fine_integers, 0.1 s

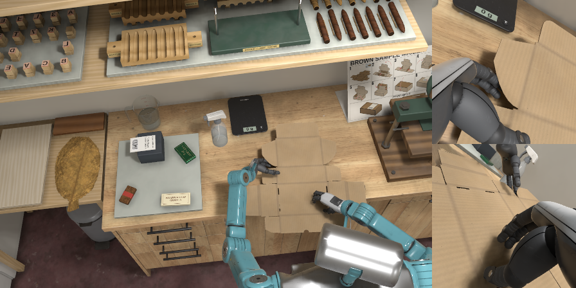R 453 -69 19, 26 22 -94, 72 60 34, 41, tips 15 19 124, 21 74 125, 4 75 125. L 629 104 66, 1 -89 -45, -84 -25 49, 70, tips 15 -5 124, 21 -90 125, 4 -89 126. Base. Camera -240 290 1676, 54 2 -84, -8 -99 -8
45327,-6889,1871,12487,26830,4765,4069,1475,1887,12415,2107,7426,12507,417,7486,12531,62872,10350,6598,18455,-9869,6289,6988,1522,-450,12418,2088,-8958,12549,380,-8918,12576,0,0,0

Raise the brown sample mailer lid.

45342,-6783,2269,12293,26628,4478,5429,1475,987,12415,2107,8326,12507,417,8336,12531,62875,10372,6581,18456,-9874,6289,6961,1532,-380,12380,2091,-8956,12551,288,-8880,12547,14,2,0
